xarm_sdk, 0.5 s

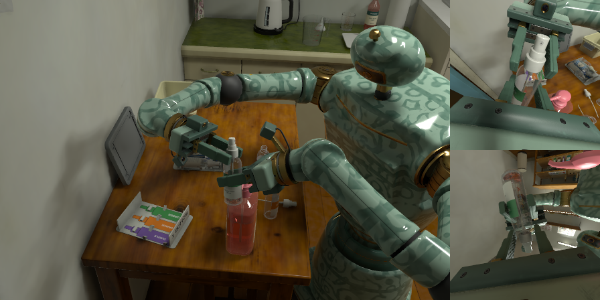R 580 26 1110, -51 86 -7, -82 -51 -26, 38. L 590 37 1060, 58 -65 -49, -81 -52 -26, 36. Base. Camera 884 604 1618, -36 -71 -60, -90 44 1
right.set_servo_cartesian([580.3, 25.7, 1109.8, -105.9, 74.4, 15.2])
right.set_gripper_position(291)
left.set_servo_cartesian([589.9, 37.2, 1059.7, -151.9, -55.9, -81.2])
left.set_gripper_position(279)
base.move(0.0, 0.0, 0.0)

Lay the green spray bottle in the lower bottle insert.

right.set_servo_cartesian([579.7, 27.3, 1109.0, -56.5, 72.0, 67.6])
left.set_servo_cartesian([589.6, 37.4, 1059.9, -151.9, -56.0, -81.2])
left.set_gripper_position(248)
